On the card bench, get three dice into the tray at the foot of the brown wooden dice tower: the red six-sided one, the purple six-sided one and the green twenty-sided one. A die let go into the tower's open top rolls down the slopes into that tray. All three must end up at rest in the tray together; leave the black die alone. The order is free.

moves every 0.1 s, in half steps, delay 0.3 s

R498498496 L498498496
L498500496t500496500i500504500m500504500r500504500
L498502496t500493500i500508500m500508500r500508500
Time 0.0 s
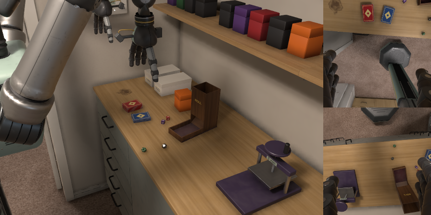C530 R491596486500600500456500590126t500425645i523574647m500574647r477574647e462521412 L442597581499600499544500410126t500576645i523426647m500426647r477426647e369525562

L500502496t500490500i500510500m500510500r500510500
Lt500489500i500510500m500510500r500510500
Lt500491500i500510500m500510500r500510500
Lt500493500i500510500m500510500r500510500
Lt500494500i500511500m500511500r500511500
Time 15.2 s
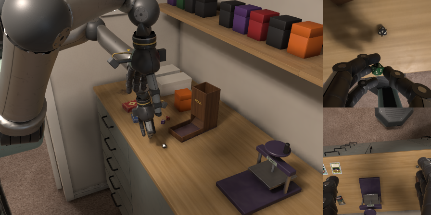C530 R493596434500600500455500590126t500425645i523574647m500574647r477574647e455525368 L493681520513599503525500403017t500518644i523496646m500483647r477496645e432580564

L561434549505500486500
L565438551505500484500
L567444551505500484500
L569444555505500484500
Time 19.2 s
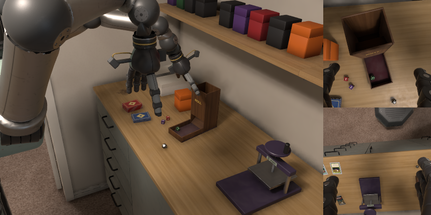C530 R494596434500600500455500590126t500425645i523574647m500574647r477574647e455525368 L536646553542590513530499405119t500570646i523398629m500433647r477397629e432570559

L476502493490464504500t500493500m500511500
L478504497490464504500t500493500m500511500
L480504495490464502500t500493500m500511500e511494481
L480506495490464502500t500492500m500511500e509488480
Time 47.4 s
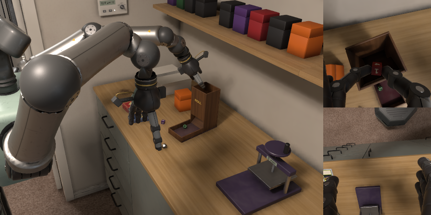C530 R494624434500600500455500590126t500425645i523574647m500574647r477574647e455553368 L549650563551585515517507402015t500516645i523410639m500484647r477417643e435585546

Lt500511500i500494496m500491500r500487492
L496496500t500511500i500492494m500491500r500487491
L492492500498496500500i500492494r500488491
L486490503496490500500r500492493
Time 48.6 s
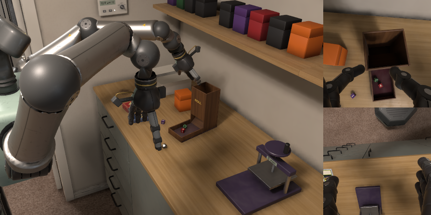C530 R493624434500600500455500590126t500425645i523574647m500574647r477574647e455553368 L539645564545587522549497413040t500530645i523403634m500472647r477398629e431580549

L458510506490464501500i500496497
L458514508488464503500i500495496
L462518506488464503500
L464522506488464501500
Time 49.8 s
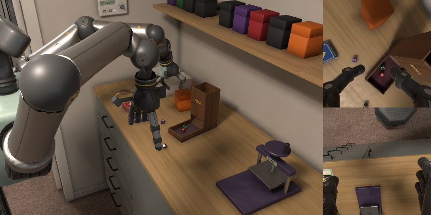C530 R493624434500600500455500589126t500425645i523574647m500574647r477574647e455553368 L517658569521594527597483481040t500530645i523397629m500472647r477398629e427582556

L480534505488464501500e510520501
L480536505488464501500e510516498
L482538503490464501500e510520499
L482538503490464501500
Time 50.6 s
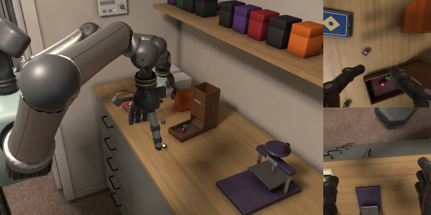C530 R494624434500600500455500590126t500425645i523574647m500574647r477574647e455553368 L509674570508598519592485537040t500530645i523397629m500472647r477398629e430590558

L488538503490464501500e510526499
L488540503488464501500
L490540502488464501500
L490540502490464499500
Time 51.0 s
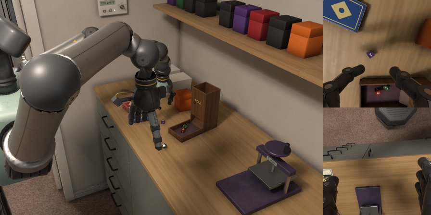C530 R493624434500600500455500589126t500425645i523574647m500574647r477574647e455553368 L506683571503599513578490562040t500530645i523397629m500472647r477398629e431595560

L492538502490466499500
L492536502490468501500
L494530500492472500500
L496522498494480498500
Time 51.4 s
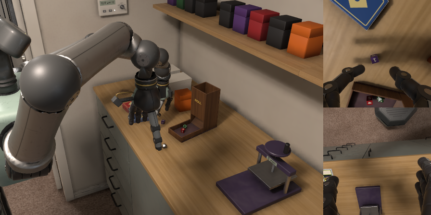C530 R494624434500600500455500590126t500425645i523574647m500574647r477574647e455553368 L505692571500600505558496581040t500530645i523397629m500472647r477398629e432602562

L496512500496490498500
hold
hold
L498498498500500500500t500499500
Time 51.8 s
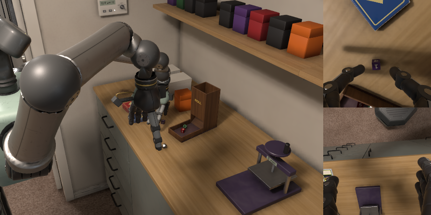C530 R494624434500600500455500590126t500425645i523574647m500574647r477574647e455553368 L504698571500600500545500589040t500530645i523397629m500472647r477398629e432607563

L500500498500496500500t500496500m500504500
L500506498500492500500t500497499i500501500m500503499
L500508496500490500500t500494499i500503503m500508498r500504504
L502508496500490500500t500497500i500499500m500502500r500499500
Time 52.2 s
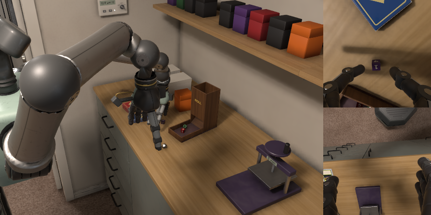C530 R493624434500600500455500590126t500425645i523574647m500574647r477574647e455553368 L505698571500600500543500590039t500529645i523397629m500473647r477398629e432607563

L502508496500490500500m500502500r500499500
L500508496500490500500t500495499i500502502m500506499r500502501
L500508498500492498500t500499500i500500499m500501500r500499499
L498510500t500501500m500498501
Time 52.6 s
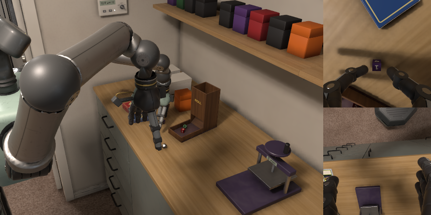C530 R493624434500600500455500590126t500425645i523574647m500574647r477574647e455553368 L505700571499600500536500593030t500525645i523398630m500477646r477398630e434609562

L496510500i500497497m500497501
L496510500i500498498
L496510500
L496510500
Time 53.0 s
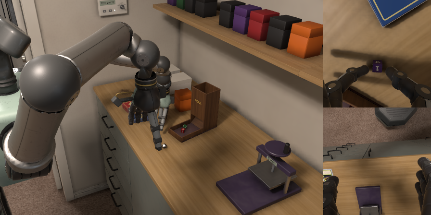C530 R493624434500600500455500590126t500425645i523574647m500574647r477574647e455553368 L506702570500600500533500594029t500524645i523401632m500478646r477397629e434611562

L498510500
L496498500i500497498
hold
Li500496496
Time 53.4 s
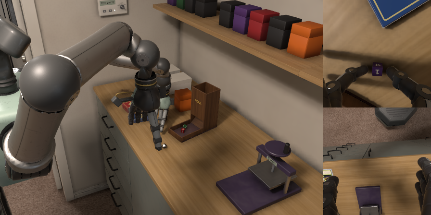C530 R493624434500600500455500590126t500425645i523574647m500574647r477574647e455553368 L506704570500600500533500594029t500524644i523402633m500477646r477397629e434612562

hold
L498498498
Lm500500501
Lt500499500m500501500
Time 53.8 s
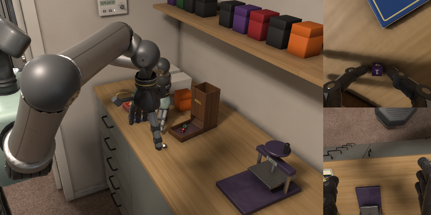C530 R494624434500600500455500590126t500425645i523574647m500574647r477574647e455553368 L506704570500600500533500594030t500525645i523399630m500477646r477397629e434612562

Lt500496500m500504500
L496498500m500505500
Lt500496500m500505500
Lt500496500m500505500
Lt500496500m500505500
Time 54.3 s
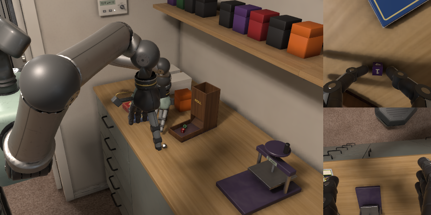C530 R494624434500600500455500590126t500425645i523574647m500574647r477574647e455553368 L506704570500600500533500594024t500522645i523398629m500480646r477397629e434612562

Lt500496500m500505500
Lt500496500m500505500
Lt500499500m500502500
L498498500t500498499i500501501m500505498r500502501
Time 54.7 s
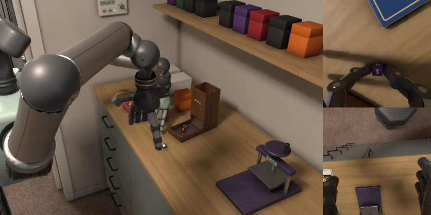C530 R493624434500600500455500590126t500425645i523574647m500574647r477574647e455553368 L506704570500600500533500594015t500518645i523398629m500486647r477397629e434612562

Lt500496498i500504504m500508496r500505505
Li500506505r500506505
L496496498t500495498i500506505m500508497r500506505
L496484498500496498500i500506505m500507498r500506505
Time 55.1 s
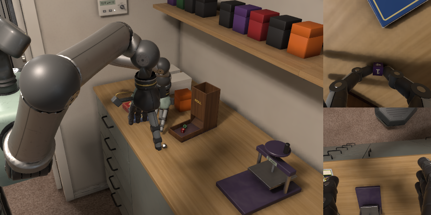C530 R493624434500600500455500590126t500425645i523574647m500574647r477574647e455553368 L506704570500600500533500594013t500517644i523399630m500487646r477399631e434612562

L498466500500494494500t500495499i500506505r500506505
L502440498499490488500i500507505r500507505e477460519
L508422496499484484500i500503502r500503502e471448519
L516408495499482482500
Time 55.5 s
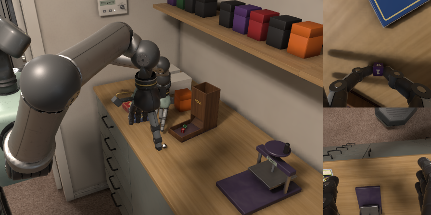C530 R494624434500600500455500590126t500425645i523574647m500574647r477574647e455553368 L506700570502600500531499595012t500517644i523405636m500487646r477406636e432610564

L524404493499480480500i500502501m500508497r500501501
L532402492499480480500
L536406490499480480500e493452486
L542408490499480480500i500503502r500499499
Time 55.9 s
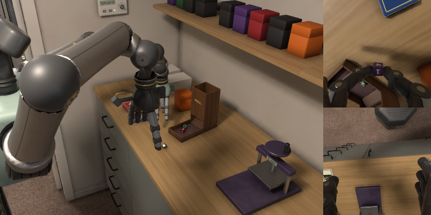C530 R493624434500600500455500590126t500425645i523574647m500574647r477574647e455553368 L510681570515599501518496598012t500517645i523410639m500487646r477409639e425599568

L546410490501480480500
L554416489501480480500
L561418487499480478500
L567430485499480478500
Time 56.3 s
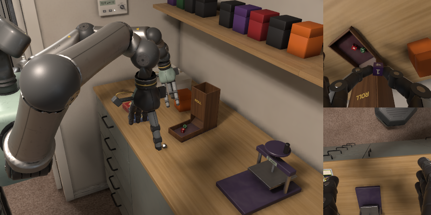C530 R493624434500600500455500590126t500425645i523574647m500574647r477574647e455553368 L520662568529596504502495600012t500517645i523413641m500487646r477412640e424590565

L575442484501480480500
L579468484501482480500
L575492484501484482500
L554510491501486486500
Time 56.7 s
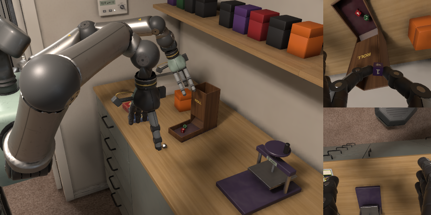C530 R493624434500600500455500590126t500425645i523574647m500574647r477574647e455553368 L536646565542590509485497599012t500517645i523414642m500487646r477413641e431587555

L532514494501492490500
L512510499500496494500
hold
hold
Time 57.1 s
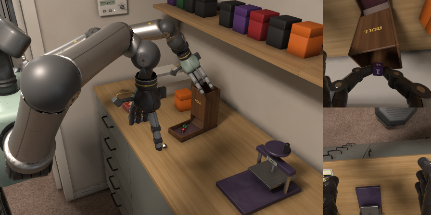C530 R494624434500600500455500590126t500425645i523574647m500574647r477574647e455553368 L549647562550585514475498597012t500517645i523414642m500487646r477413641e438592546

hold
L496502500t500497499m500506498r500497498
Lt500499500m500502500r500499499
Lt500501500m500499500r500499500
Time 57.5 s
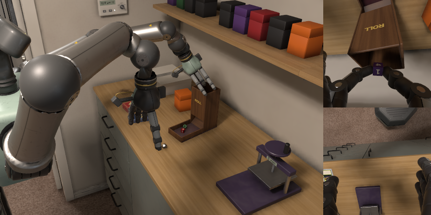C530 R493624434500600500455500589126t500425645i523574647m500574647r477574647e455553368 L550648563551585514475499597012t500517645i523414642m500487646r477413641e438592546

hold
Lt500501500
Lt500501500m500499500r500499500
Lt500504500i500499499m500496500r500499499
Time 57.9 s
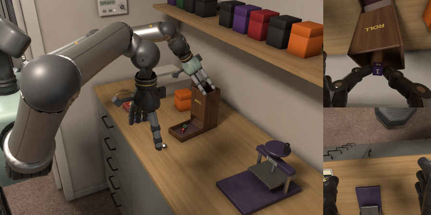C530 R494624434500600500455500590126t500425645i523574647m500574647r477574647e455553368 L550648563551585514475499597015t500518645i523414642m500486647r477414642e438592546

Lt500507500i500493495m500492500r500494496
L494500500t500510500i500489492m500489500r500491493
Lt500509500i500488491m500490500r500491494
Lt500506500i500490493r500489492
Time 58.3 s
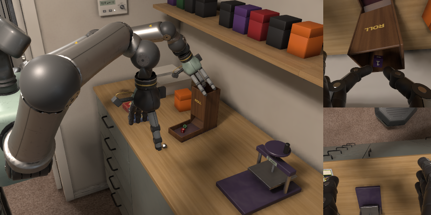C530 R494624434500600500455500590126t500425645i523574647m500574647r477574647e455553368 L550648563551585514475499597021t500521645i523412640m500482647r477413641e438592546

L494498500
Lt500501500i500496497r500493494
hold
L492496498
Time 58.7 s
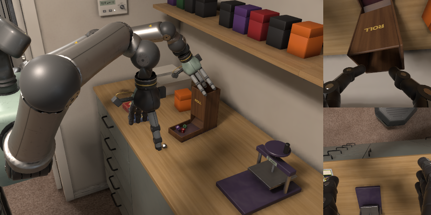C530 R494624434500600500455500590126t500425645i523574647m500574647r477574647e455553368 L550648563551585514475498597039t500529645i523399631m500473647r477402633e438592546

L480488495r500498498
L461480490
L433472485
L411470478t500502500m500498500r500497497
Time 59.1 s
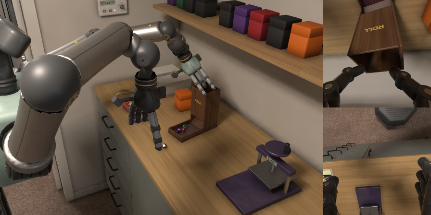C530 R494624434500600500455500590126t500425645i523574647m500574647r477574647e455553368 L548647562551585514475499597040t500530645i523397629m500472647r477399630e436591549

L399474473t500505500m500495500r500497497
L396482469t500508500m500492500e429470554
L394486469t500511500m500490500e426460542
L394488469t500512500m500489500e427458532
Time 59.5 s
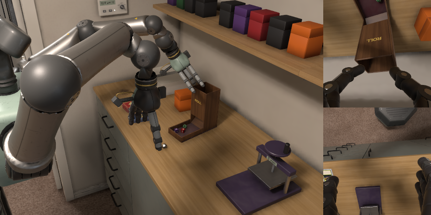C530 R493624434500600500455500590126t500425645i523574647m500574647r477574647e455553368 L531641558551584515475498597043t500531645i523398629m500470647r477400631e422585564

L398490471t500512500m500488500e433464523
L409490475t500512500m500488500e439466515
L431490481t500513500m500488500e454476508
L455492486t500513500m500488500e474488503
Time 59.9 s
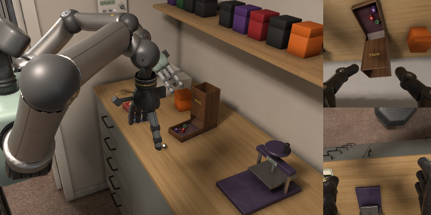C530 R493624434500600500455500589126t500425645i523574647m500574647r477574647e455553368 L509638551552584515475498597068t500543645i523398629m500458647r477400631e405577572

L478498493t500513499m500488499
Lt500512499m500489499
Lt500512500m500489500
Lt500511500m500489500
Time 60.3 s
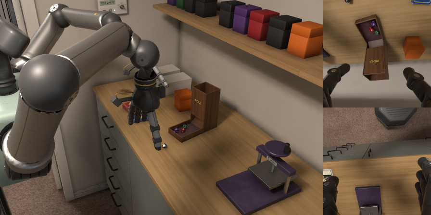C530 R493624434500600500455500589126t500425645i523574647m500574647r477574647e455553369 L499637548551585515475498597097t500558645i523398629m500443647r477400631e397573574

Lt500511500m500490500
Lt500508500
L498496498
L500496498
